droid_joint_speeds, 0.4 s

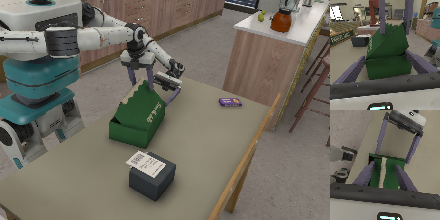R joints 102 -5 -98 80 -79 66 -16, 416 176 979, 6 29 -96, 98 16 11, 66. L joints 45 60 -69 69 -19 79 -107, 448 225 910, 0 -99 -16, -99 -2 12, 128. Torso joints 372. Base. Camera 919 -759 1543, -32 78 -54, 89 44 10

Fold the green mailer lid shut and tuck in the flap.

[0.16, -0.01, -0.36, 0.62, -0.71, -0.43, 0.82, 0.48, 0.00, 0.00, 0.00, 0.00, 0.00, 0.00, 0.00, 0.00, -0.001, 0.000, 0.000, 0.000]
